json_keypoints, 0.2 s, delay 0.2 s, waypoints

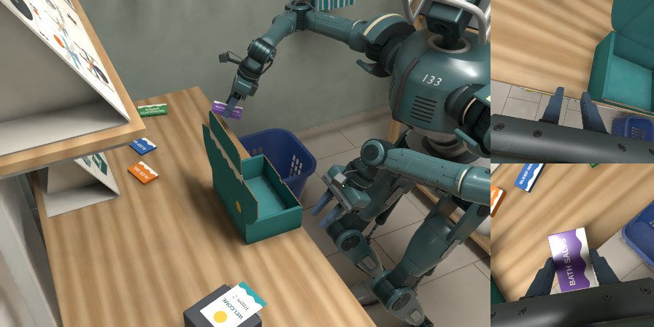R 493 -353 947, 46 -15 -88, -49 -86 -11, 54. L 480 164 947, 55 -14 -82, 1 -99 17, 28. Base. Camera 996 892 1840, -31 -70 -64, -91 42 -2
{"right": {"points": [438.0, -335.3, 1051.9, 511.0, -321.1, 950.6, 474.2, -385.4, 942.5]}, "left": {"points": [413.7, 180.7, 1045.0, 480.6, 140.4, 950.7, 480.1, 187.9, 942.4]}, "base": [0.0, 0.0, 0.000]}

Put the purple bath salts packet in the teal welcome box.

{"right": {"points": [381.5, -331.4, 1043.5, 454.5, -300.4, 947.3, 442.6, -366.6, 940.6]}, "left": {"points": [414.4, 181.2, 1045.7, 481.4, 141.0, 951.4, 480.8, 188.5, 943.2]}, "base": [-0.1, -0.3, 0.000]}
